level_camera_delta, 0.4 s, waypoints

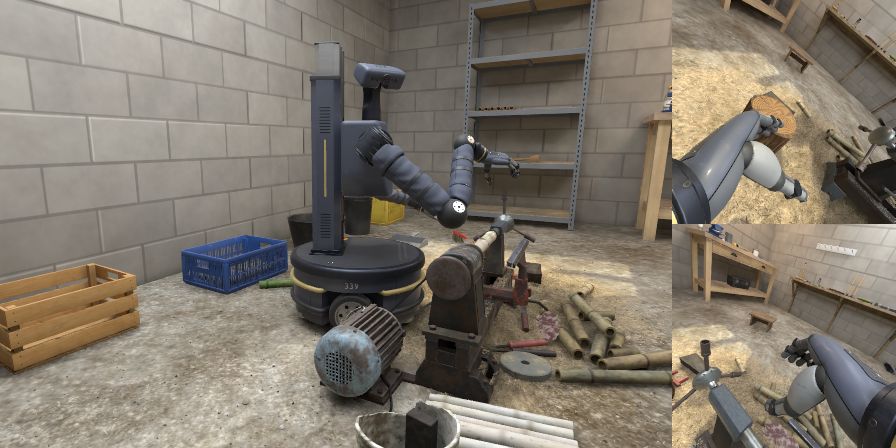R 623 125 1585, 38 86 35, 92 -38 -8, 70, tips 15 4 124, 21 89 126, 4 90 125, -12 90 122, -28 92 108. L 566 384 2133, 25 39 -89, -93 -16 -33, 96, tips 15 11 123, 21 -105 125, 4 -105 125, -13 -106 122, -28 -102 104. Base. Camera 679, 0 19 98, 100 0 0

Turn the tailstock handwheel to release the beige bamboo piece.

R500500500500500500499t500500500i500500500r500500500l500501500 L500500500t500500500i500500500m500500500r500500500l500498499 B509499366
